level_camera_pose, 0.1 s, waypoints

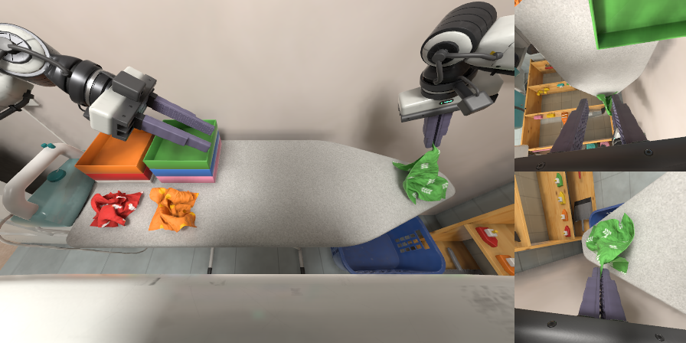R 443 311 312, 55 83 -2, -81 54 25, 3. L -109 255 269, 82 58 0, 0 0 100, 40. Base. Head 0 55. Camera 1342, 0 82 57, 100 0 0
R611578328555583498419554525003 L473564317582558500500500600040 B500500500 E500500

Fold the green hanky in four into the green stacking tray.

R610576328556583498420554524007 L472564317582558500500500600040
